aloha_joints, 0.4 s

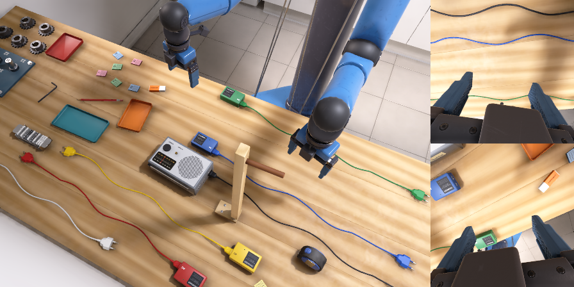R joints -9 19 94 0 -112 9, 535 -146 981, 0 0 -100, 0 -100 0, 94. L joints 15 15 98 0 -114 -15, 505 326 981, 0 0 -100, 0 -100 0, 94. Torso joints 787. Base. Camera 949 441 1790, -33 -36 -87, -71 71 -2
[0.255, 0.270, 1.715, 0.000, -1.986, -0.255, 1.00, -0.153, 0.325, 1.634, 0.000, -1.960, 0.153, 1.00, 0.787, 0.000, 0.000, 0.000]

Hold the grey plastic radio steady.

[0.254, 0.268, 1.720, 0.000, -1.988, -0.255, 1.00, -0.153, 0.324, 1.638, 0.000, -1.960, 0.153, 1.00, 0.787, 0.045, 0.010, -0.054]
